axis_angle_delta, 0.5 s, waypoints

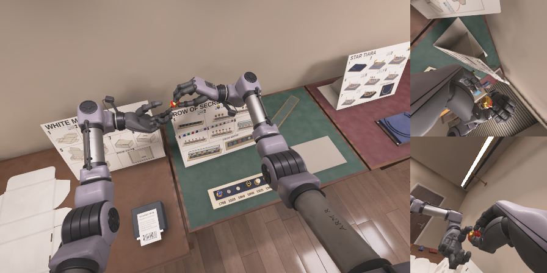R 656 -60 377, 4 92 -39, 23 37 90, 11, tips 15 34 124, 22 61 125, 5 60 125, -12 43 56, -28 41 51. L 661 -4 355, -3 -92 39, -1 39 92, 50, tips 15 -14 124, 23 -79 125, 5 -79 126, -11 -41 66, -27 -38 59. Base. Head -17 60. Camera 223 -20 877, 47 -15 -87, -30 -96 0

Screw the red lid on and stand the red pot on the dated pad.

right position: 0.1 0.1 0.0; rotation: 0.88 0.19 0.43 1.5; gripper: 0.0; thumb: 0.2 1.5 -0.5; index: -0.1 -0.7 -0.2; middle: 0.0 -0.9 -0.4; ring: 0.0 0.0 0.0; little: 0.0 0.0 0.0
left position: -0.1 -2.1 1.0; gripper: 2.3; thumb: 0.0 -1.5 0.0; index: -0.1 1.5 0.0; middle: 0.0 1.2 0.0; ring: 0.0 0.0 -0.1; little: 0.0 0.0 0.0
base: 0.0 0.0 0.0
